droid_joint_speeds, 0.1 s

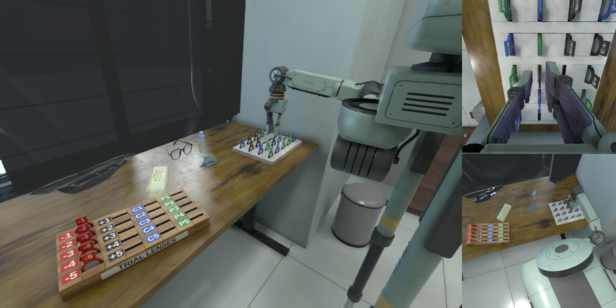R joints 94 98 -82 94 -81 97 -83, 593 -386 105, 0 0 -100, 99 -10 0, 18. Torso joints 579. Base. Camera 237 523 451, 49 -75 -44, -83 -55 2

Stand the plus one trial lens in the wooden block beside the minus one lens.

[0.02, -0.08, -0.08, -0.10, -0.10, -0.06, -0.14, 0.85, 0.000, 0.000, 0.000, 0.00]
